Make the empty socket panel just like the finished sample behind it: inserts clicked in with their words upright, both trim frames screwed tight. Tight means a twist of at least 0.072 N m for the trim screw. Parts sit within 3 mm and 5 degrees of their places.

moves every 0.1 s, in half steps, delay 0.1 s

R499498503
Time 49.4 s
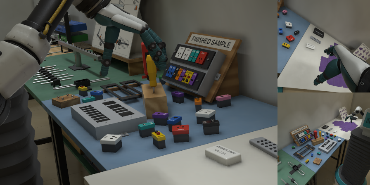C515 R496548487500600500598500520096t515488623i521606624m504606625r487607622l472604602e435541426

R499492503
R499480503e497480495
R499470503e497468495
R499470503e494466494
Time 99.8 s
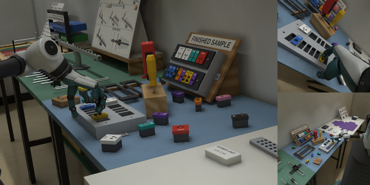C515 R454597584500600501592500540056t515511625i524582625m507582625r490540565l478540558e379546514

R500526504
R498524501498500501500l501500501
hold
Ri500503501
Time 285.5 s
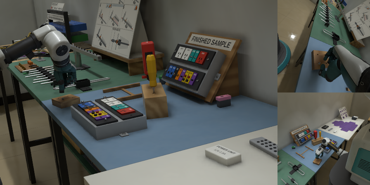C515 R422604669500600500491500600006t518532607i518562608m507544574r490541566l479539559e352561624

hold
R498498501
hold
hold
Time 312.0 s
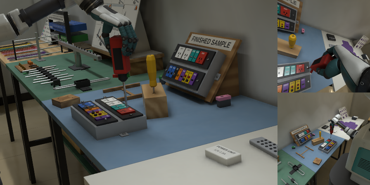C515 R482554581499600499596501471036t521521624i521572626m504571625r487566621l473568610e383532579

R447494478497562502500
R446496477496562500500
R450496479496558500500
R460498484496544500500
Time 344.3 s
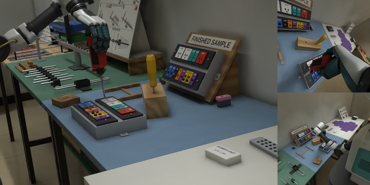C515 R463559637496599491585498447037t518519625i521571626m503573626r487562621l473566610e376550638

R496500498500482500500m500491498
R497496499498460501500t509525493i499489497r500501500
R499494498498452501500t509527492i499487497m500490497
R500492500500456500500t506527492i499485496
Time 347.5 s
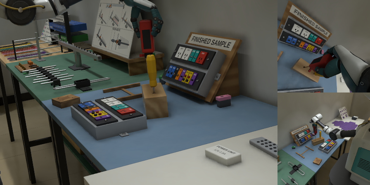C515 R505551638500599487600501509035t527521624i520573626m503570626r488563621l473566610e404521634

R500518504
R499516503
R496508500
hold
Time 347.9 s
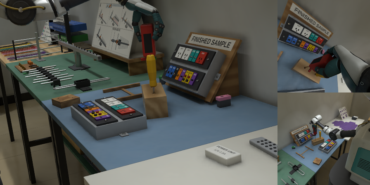C515 R506555639500599487600501509035t527521624i520573626m503570626r488563621l473566610e403521634

hold
hold
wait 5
R496508500m501494498
R496526500
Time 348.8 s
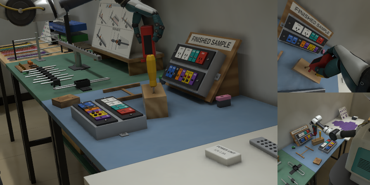C515 R506555639500599487600501509035t527521624i520573626m503570626r488563621l473566610e403522634

R496542500
R498544501
R497540502
R497530502
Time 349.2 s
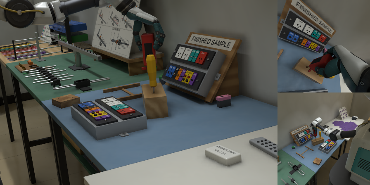C515 R506565639500599487600501509035t527521624i520573626m503570626r488563621l473566610e402523634

R497516502
R496508500r499500500
R496500500
hold
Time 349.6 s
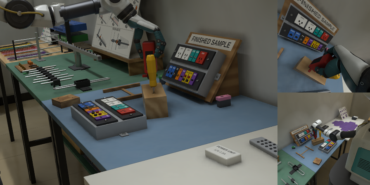C515 R506569639500599487600501509035t527521624i520573626m503570626r487563621l473566610e402524634

Rr501498500
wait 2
R497496502t499509498i500494499m500497499r500499500
Rt499500500i500500501m500500501r499500500
Rt500498500i500502500m500502500r499503500l500502500
Rt500496500i500504500m500504500r500505500l500505500
Rt497491500i500510499m500511499r501511500l500515500
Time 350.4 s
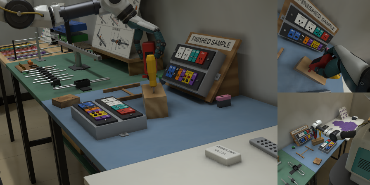C515 R506569639500599487600501509038t527519625i520574627m503571626r487563622l473566610e402524634

Rt492485500i501514499m501516499r501518500l499522500
Rt491490500i501510499l500517499
Rt492495500m501506500r500513500
hold
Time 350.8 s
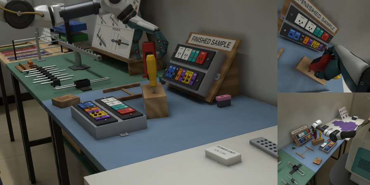C515 R506569639500599487600501509065t521507625i520587626m504586625r488581622l472589609e402524634

Rt497500500
R497490502i500499500
R497480502
R496462505
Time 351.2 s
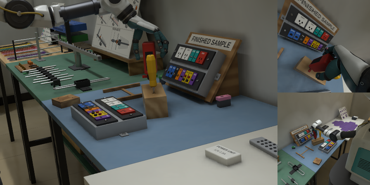C515 R506569639500599487600501509067t515506625i521588625m504588626r487587622l473587610e402524634

R497448507
R498438508
R496434509
R489440504
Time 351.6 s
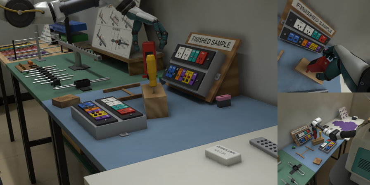C515 R506559640500599487600501509066t515506625i521587625m504588626r487587622l473587610e403522635

R474448495
R454462481
R428476469
R409484462
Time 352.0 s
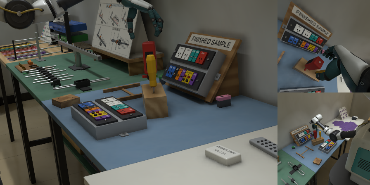C515 R500550638501599487600500509066t515506625i521587625m504588626r487587622l473587610e399529631

R397490457
R397494457
R419498467
R447498478
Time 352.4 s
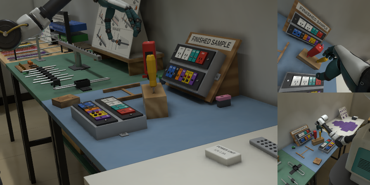C515 R480549630501599487600500509066t515506625i521587625m504588626r487588622l473587610e388542620

R474498492
hold
hold
R498496501
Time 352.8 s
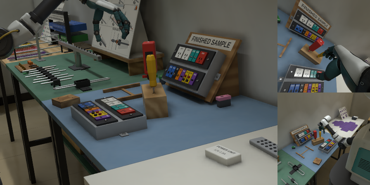C515 R476549628500599487600501509066t515506625i521587625m504588626r487588622l473587610e387544618

hold
hold
hold
hold
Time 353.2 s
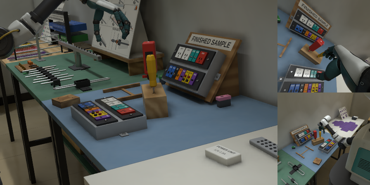C515 R476549628500599487600501509066t515506625i521587625m504588626r487588622l473587610e387544617

hold
hold
hold
hold
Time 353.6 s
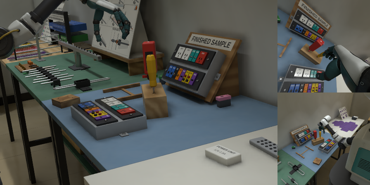C515 R476549628500599487600501509066t515506625i521587625m504588626r487588622l473587610e387544617

done
